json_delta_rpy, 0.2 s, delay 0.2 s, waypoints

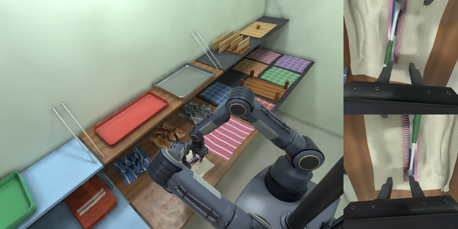R 481 -57 51, 0 0 -100, 100 0 0, 39. L 490 77 52, 0 -1 -100, -100 -1 0, 39. Base. Camera 80 439 1013, 55 -47 -69, -71 -69 -10

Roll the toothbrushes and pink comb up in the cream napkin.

{"right": {"position": {"x": -49.3, "y": -1.9, "z": -2.1}, "rotation": {"roll": 0.1, "pitch": -0.3, "yaw": 0.1}, "grip": 0.29}, "left": {"position": {"x": -47.8, "y": 8.8, "z": -2.4}, "rotation": {"roll": 0.1, "pitch": -0.1, "yaw": 0.0}, "grip": 0.29}, "base": {"forward": 0.3, "left": 0.5, "turn_left": 0.0}}
